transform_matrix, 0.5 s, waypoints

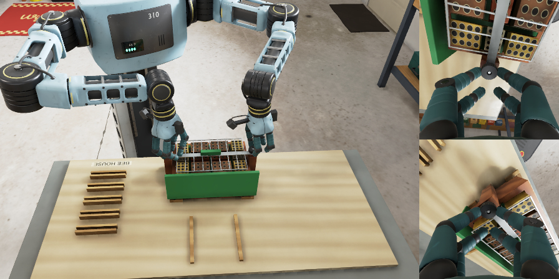R 431 -53 989, 9 5 -99, -48 88 0, 19, tips 18 -18 131, 19 17 130, -19 9 128, -19 -10 128. L 524 182 989, 2 10 -99, -97 25 0, 20, tips 18 18 131, 19 -18 131, -19 -14 130, -19 16 130. Base. Camera 1101 -291 1681, -65 35 -67, 47 88 0
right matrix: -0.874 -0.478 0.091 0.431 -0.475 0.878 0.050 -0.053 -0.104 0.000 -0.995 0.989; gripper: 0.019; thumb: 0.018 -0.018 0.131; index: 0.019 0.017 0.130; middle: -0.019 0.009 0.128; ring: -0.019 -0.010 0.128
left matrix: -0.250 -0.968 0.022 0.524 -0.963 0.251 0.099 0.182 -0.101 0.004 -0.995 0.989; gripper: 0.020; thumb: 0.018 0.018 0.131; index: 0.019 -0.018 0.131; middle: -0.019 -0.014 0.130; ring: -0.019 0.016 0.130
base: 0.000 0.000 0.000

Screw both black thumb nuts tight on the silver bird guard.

right matrix: -0.992 -0.069 0.103 0.432 -0.069 0.998 0.007 -0.061 -0.104 0.000 -0.995 0.990; gripper: 0.004; thumb: 0.018 -0.011 0.129; index: 0.020 0.009 0.128; middle: -0.019 0.009 0.127; ring: -0.019 -0.009 0.128
left matrix: -0.629 -0.775 0.059 0.530 -0.771 0.632 0.081 0.178 -0.100 0.005 -0.995 0.989; gripper: 0.005; thumb: 0.018 0.015 0.131; index: 0.019 -0.012 0.130
